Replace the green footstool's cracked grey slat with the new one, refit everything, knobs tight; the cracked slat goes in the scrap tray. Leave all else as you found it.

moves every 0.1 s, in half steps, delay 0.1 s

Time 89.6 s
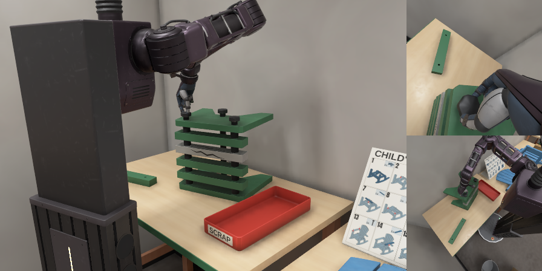C515 R481560567515596478448527581018t513518604i512560605m505537553r492535547l482535543e533484517

R497504495498376501500e502550510
R498504497500376500500
R499502496500376500500e481536525
R499502496500376500500e471526532
R499504496498374501500e457496540
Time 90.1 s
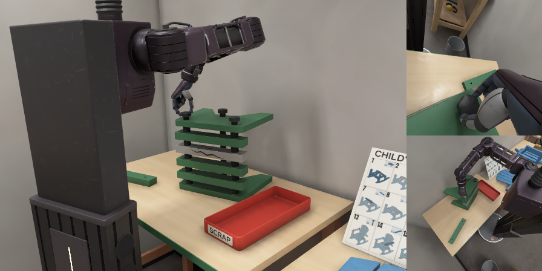C515 R481560566526597502404526494019t513518604i512560605m505538552r491535547l482535542e532495520

R502504496498376501500e449464538
R502502496499374498500e439446538
R502502499499376498500e438452533
R503502501500378500500t498513497r500501500e443458527
R503502501500414500500
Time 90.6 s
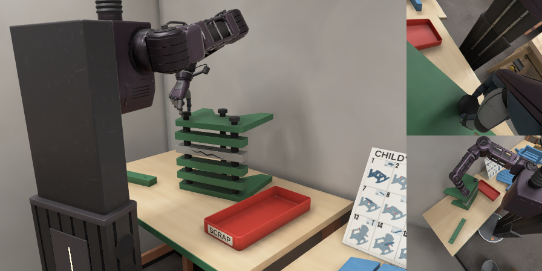C515 R481560566511597524459526412019t514518604i512559605m505538552r491535547l482535542e520487529

R500502500499460498500e481488508
hold
hold
R498502501500504500500t498511498i502489498
R498502501500514500500t499505499i501495499
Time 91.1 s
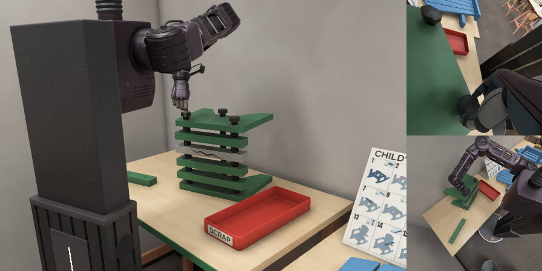C515 R482560566501597526496526403019t513518604i512560605m505538552r491536547l482535542e515483531

R497502502500554500500t500499500i500501500e510500493
R494502502500596500500t501497500i500503500
R493502505500622500500t501495500i499504500e538510478
R493500505500626500500e553522471
R495500503500624500500i500501500e554518465
